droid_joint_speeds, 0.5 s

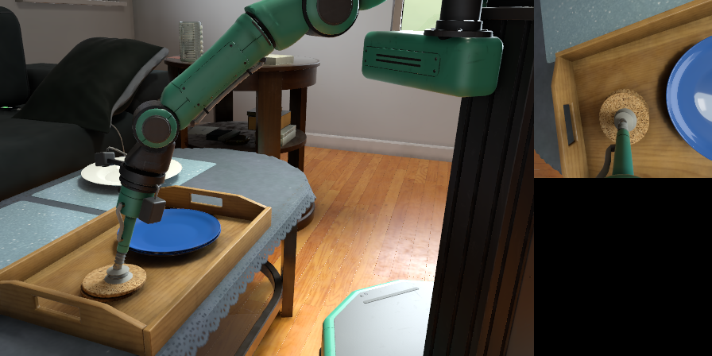R joints -83 90 11 29 2 32 -136, 140 646 473, 3 30 -95, 61 -76 -23, 0. Torso joints 533. Camera -578 700 891, 86 -39 -32, -41 -91 2

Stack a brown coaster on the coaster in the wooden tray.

[0.00, 0.15, -0.12, -0.11, -0.02, 0.11, 0.03, 0.00, 0.000]
